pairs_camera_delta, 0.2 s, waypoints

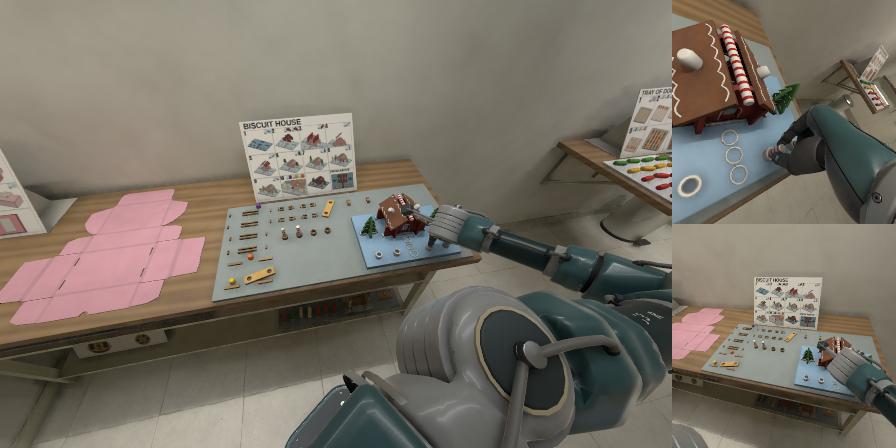R 302 51 698, 4 63 77, 57 -65 50, 0, tips 17 36 125, 17 58 126, 7 44 66, -10 42 58, -21 41 53. Base. Head -43 49. Camera 631, 0 -66 -75

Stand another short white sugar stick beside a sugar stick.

position x=+0 y=-2 z=-1 rotation rx=-0.4 ry=-0.3 rz=+0.8 grip=+1 thumb thumb_x=+0 thumb_y=-1 thumb_z=+0 index index_x=+0 index_y=+2 index_z=+0 middle middle_x=+0 middle_y=+0 middle_z=+0 ring ring_x=+0 ring_y=+0 ring_z=+1 little little_x=+1 little_y=+0 little_z=+0 | base forward=+0 left=+0 turn_left=+0.0 | head pan=+0.9 tilt=+0.0
